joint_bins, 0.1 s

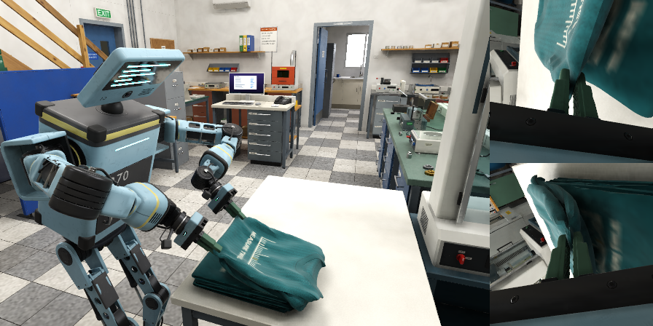R joints 117 30 -128 126 -164 70 31, 496 -106 145, 79 15 -59, -60 0 -80, 6. L joints 100 36 -109 127 14 -77 15, 493 102 146, 79 -14 -59, -60 -1 -80, 7. Torso joints 469. Base. Camera 868 -827 696, -34 88 -32, 93 36 -1

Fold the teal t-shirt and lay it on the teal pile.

143 107 105 129 127 126 158 0 125 127 126 128 123 124 130 0 129 128 128 128
